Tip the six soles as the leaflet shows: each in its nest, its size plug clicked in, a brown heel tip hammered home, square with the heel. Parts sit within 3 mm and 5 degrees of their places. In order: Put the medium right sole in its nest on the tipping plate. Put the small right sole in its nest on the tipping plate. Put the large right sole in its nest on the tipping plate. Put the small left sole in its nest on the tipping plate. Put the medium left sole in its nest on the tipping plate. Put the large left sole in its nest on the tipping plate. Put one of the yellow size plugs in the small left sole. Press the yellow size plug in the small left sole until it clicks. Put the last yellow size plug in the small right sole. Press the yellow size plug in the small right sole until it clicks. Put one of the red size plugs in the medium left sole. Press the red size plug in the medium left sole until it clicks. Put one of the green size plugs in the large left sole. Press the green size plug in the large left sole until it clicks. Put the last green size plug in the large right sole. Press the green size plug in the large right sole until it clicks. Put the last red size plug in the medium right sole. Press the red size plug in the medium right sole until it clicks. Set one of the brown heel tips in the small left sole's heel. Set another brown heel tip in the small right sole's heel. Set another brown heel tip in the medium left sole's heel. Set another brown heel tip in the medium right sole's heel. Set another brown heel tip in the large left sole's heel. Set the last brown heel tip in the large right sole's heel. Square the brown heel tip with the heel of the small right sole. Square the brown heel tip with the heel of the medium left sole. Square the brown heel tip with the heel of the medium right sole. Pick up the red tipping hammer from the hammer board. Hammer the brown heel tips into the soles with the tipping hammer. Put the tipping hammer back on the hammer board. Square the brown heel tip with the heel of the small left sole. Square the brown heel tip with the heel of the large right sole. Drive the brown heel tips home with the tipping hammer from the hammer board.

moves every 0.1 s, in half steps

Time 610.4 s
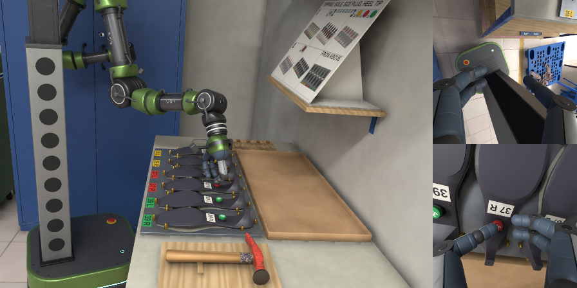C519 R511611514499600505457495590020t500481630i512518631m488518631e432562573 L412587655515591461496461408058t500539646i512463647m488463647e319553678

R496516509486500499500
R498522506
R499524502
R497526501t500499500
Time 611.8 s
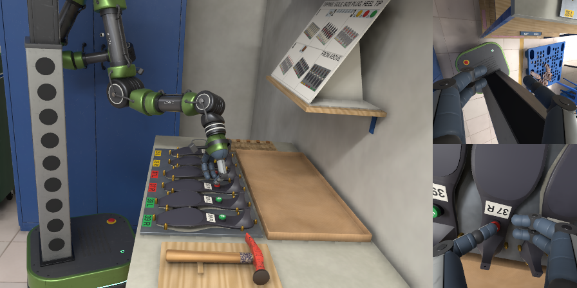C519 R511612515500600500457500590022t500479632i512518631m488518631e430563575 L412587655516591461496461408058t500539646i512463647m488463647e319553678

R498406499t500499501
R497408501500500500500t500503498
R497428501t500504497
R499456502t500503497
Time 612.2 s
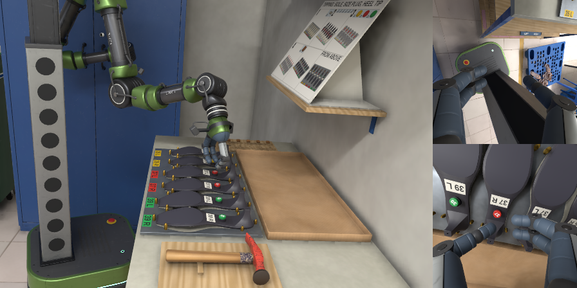C519 R511598514500600500457500590021t500480631i512518631m488518631e432562574 L412587655516591461496461408058t500539646i512463647m488463647e319553678

hold
hold
hold
hold
R497494501 L497496501
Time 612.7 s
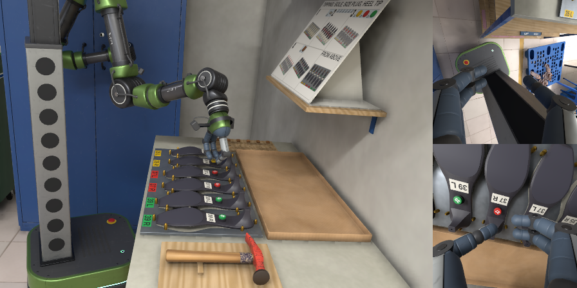C519 R511596514500600500457500590020t500481630i512518631m488518631e432562574 L412587655516591461496461408058t500539646i512463647m488463647e319553678

R497480501e500482500 L497482501e500482500
R498464499e500466500 L497466501e500466500
R498454499e500454500 L497456501e500454500
R498460499e500458500 L497460501e500458500
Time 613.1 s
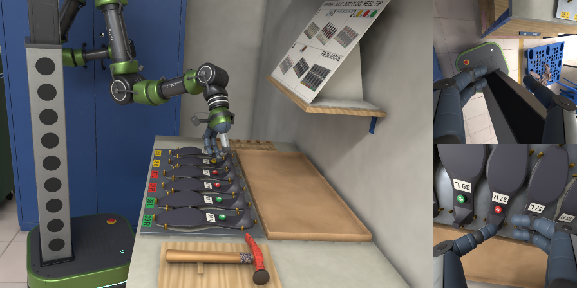C519 R511591514500600500457500590020t500481630i512518631m488518631e432558574 L412583655516591461496461408058t500539646i512463647m488463647e319549678

R497474501e500472500 Le500472500
hold
hold
hold
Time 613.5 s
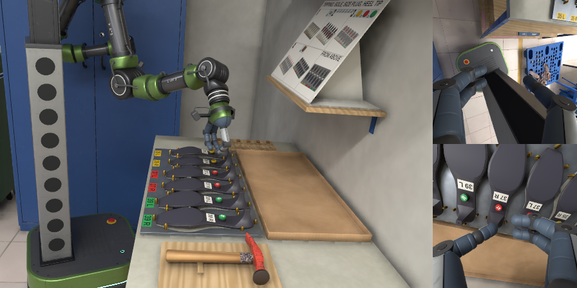C519 R511588514500600500457500590020t500481630i512518631m488518631e432555574 L412580655515591461496461408058t500539646i512463647m488463647e319546678

hold
Rt500498502i500502502m500502502
Rt500486512i500514511m500513511
Rt500465518i500534517m500534517
Rt500453514i500543514m500543514
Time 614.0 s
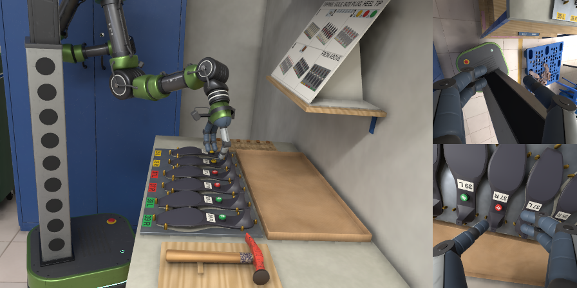C519 R511588514500600500457500590066t500457645i512540646m488540646e432555574 L412580655515591461496461408058t500539646i512463647m488463647e319546678

Rt500460504i500537505m500538505
hold
Rt500490498i500513498m500513498
Rt500496499
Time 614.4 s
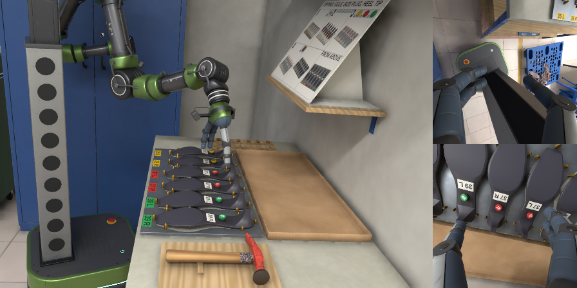C519 R511588514500600500457500590126t500425646i512571647m488572647e432555574 L412580655515591461496461408058t500539646i512463647m488463647e319546678

hold
R497498507500506500500t500508500i500491500m500491500
R499500519499520497500t500512500i500488500m500488500
R499502536500536496500t500511499i500490499m500489499
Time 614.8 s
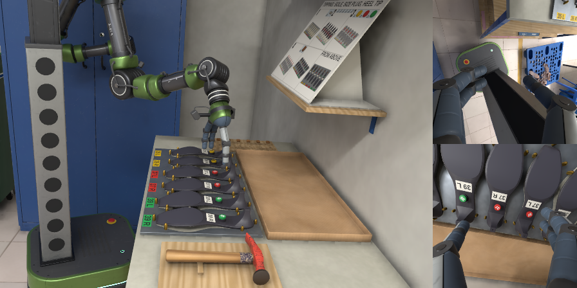C519 R511588515500600500460500592116t500432646i512565648m488565647e432555574 L412580655516591461496461408058t500539646i512463647m488463647e319546678

R499504551500552494500t500510499i500491499m500490499
R499504562499562491500t500511500i500489500m500489500
R500504566501566487500t500512500i500488500m500488500
R500504566499568485500t500512500i500488500m500488500
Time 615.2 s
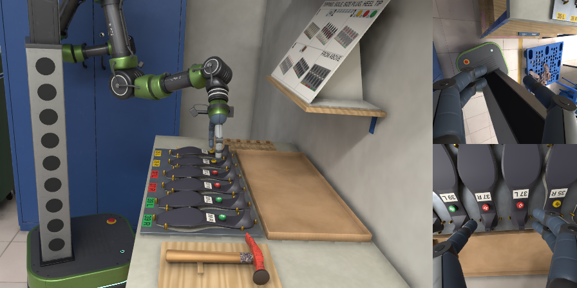C519 R511589525506600499494501600086t500448646i512551647m488550647e431555577 L412580655516591461496461408058t500539646i512463647m488463647e319546678

R498506566501568481500t500511500i500489500m500488500
R496506565501566477500t500512500i500488500m500488500
R497504563502564473500t500512500i500488500m500488500
R497504563504562467500t500512500i500488500m500488500
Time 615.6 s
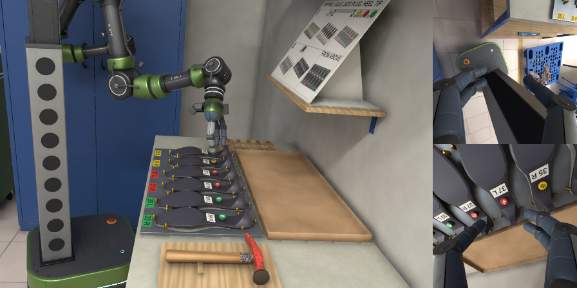C519 R511590536518598495531499595058t500462646i512537647m488536647e428556581 L412580655515591461496461408058t500539646i512463647m488463647e319546678

R498504561507562464500t500512500i500488500m500488500
R496506561508560462500t500512500i500488500m500488500
R495506558511558461500t500513500i500487500m500488500
R495506558513556460500t500504499i500497499m500497499
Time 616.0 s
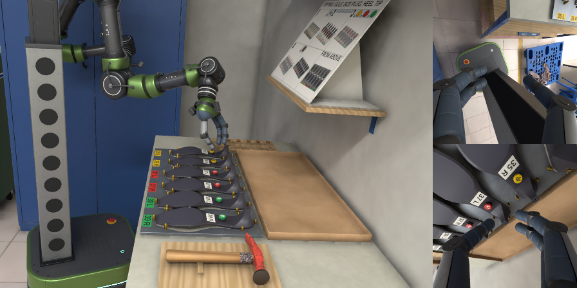C519 R511591545536593491559485580029t500477646i512523647m488522647e421557584 L412580655516591461496461408058t500539646i512463647m488463647e319546678

R496506559517556462500t500503500i500497500m500498500
R498506559523556464500t500503500i500498500m500498500
R498506561526556465500t500506498i500495499m500495499
R498506561528556466500t500501500i500499500m500499500
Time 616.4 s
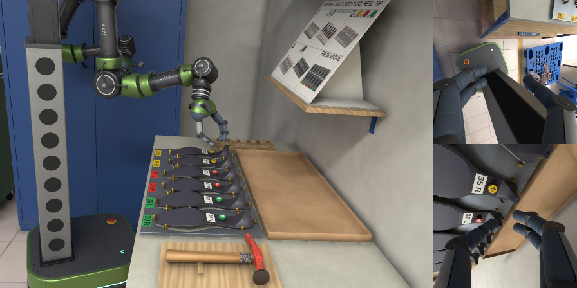C519 R511592555551585487575464556022t500481645i512520646m488520646e414558586 L412580655516591461496461408058t500539646i512463647m488463647e319546678

R498508561530556467500t500503499i500497499m500498499
R498508561531556469500t500499501i500500501m500500501
R498508561535554471500t500502500i500498500m500499500
R499506564537554476500t500503499i500497499m500497499
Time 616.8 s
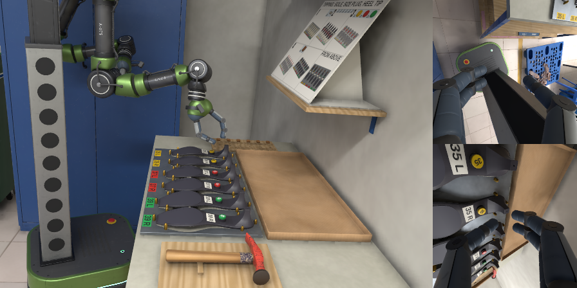C519 R512593565561578484579443523021t500481645i512519646m488519646e409558587 L412580655516591461496461408058t500539646i512463647m488463647e319546678

R499506564540554481500t500499500i500500501m500499500
R501506565541556488500i500501501m500500501
R501506565544556491500m500501501
R500506566545556496500
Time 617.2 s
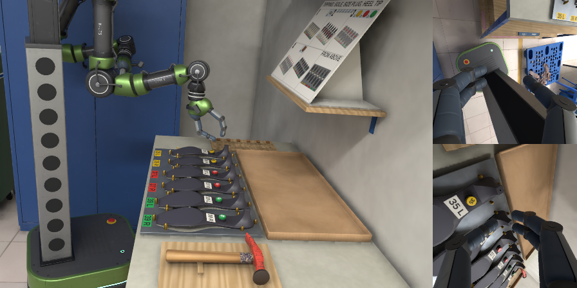C519 R512594575561577482576437485022t500480645i512519647m488519647e407558587 L412580655516591461496461408058t500539646i512463647m488463647e319546678

R500506566544556498500
R502504565542556501500
R502504565542556508500
R502504565541556512500
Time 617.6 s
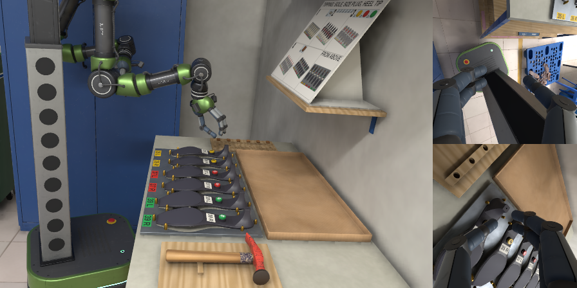C519 R512595586554582482566445448022t500480645i512519647m488519647e409558586 L412580655516591461496461408058t500539646i512463647m488463647e319546678

R503504563538556517500
R503504563536558523500
R504504562533558526500
R504504562530558529500
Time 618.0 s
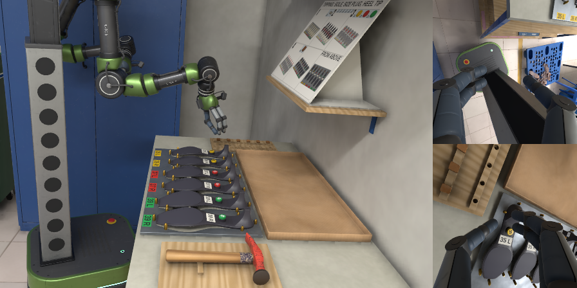C519 R513596596538591484550465421022t500480645i512519647m488519647e415558587 L412580655516591461496461408058t500539646i512463647m488463647e319546678

R503504559527556530500
R503504559524558533500
R503504559521558534500
R505504560519558535500
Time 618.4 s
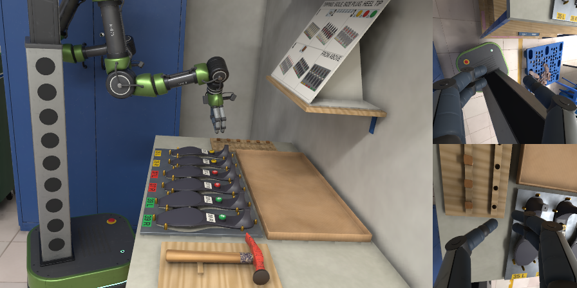C519 R513598606516598487526483405022t500480645i512519647m488519647e423557588 L412580655516591461496461408058t500539646i512463647m488463647e319546678

R505504560514558536500
R505504560510560534500
R503504559508562535500
R503512559505562532500
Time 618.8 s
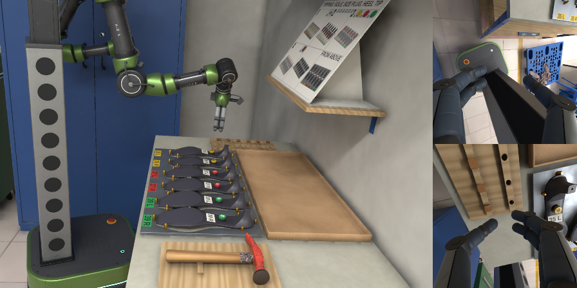C519 R513599615493599491496491401022t500480645i512519647m488519647e431556589 L412580655516591461496461408058t500539646i512463647m488463647e319546678

R504524557500560532500
R501540548498550527500
R500552532499536519500
R500550517498520510500
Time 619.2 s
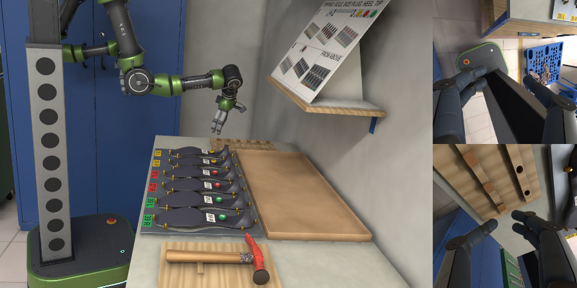C519 R513605623476597494471487405022t500480645i512519647m488519647e437554592 L412580655516591461496461408058t500539646i512463647m488463647e319546678

R500534506
hold
hold
hold
hold
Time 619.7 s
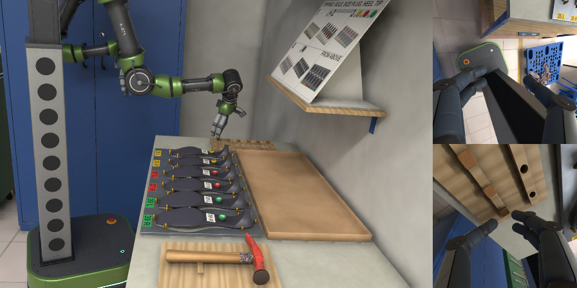C519 R514608623475597494469487406022t500480645i512519647m488519647e438554592 L412580655516591461496461408058t500539646i512463647m488463647e319546678

R498506499502498501500
R501514498501496503500
R501520498
R501522498
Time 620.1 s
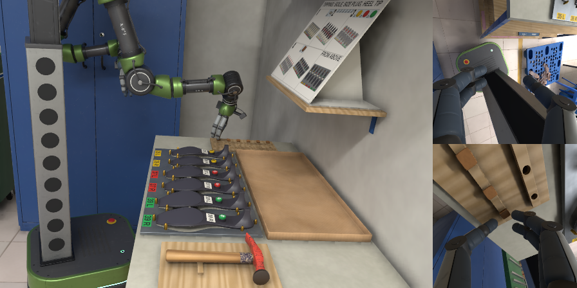C519 R514610623474597494471487405022t500480645i512519647m488519647e438554592 L412580655516591461496461408058t500539646i512463647m488463647e319546678

hold
R498508499
hold
hold
